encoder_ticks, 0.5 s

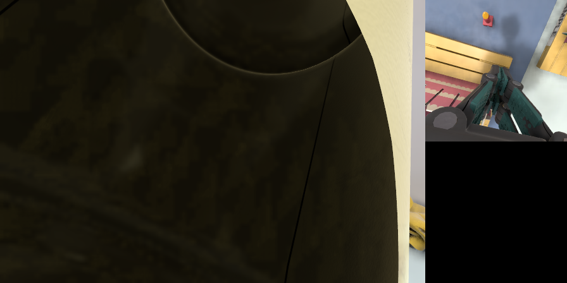R joints 128 11 28 82 -35 -57 -27, 861 -108 870, -1 0 -100, 85 -53 -1, 1. Torso joints 505. Camera 232 -288 1229, 83 18 -53, 25 -97 6
3502,2175,2367,2983,1654,1401,1742,1,505

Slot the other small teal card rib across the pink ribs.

3492,2172,2363,2985,1652,1416,1743,0,505
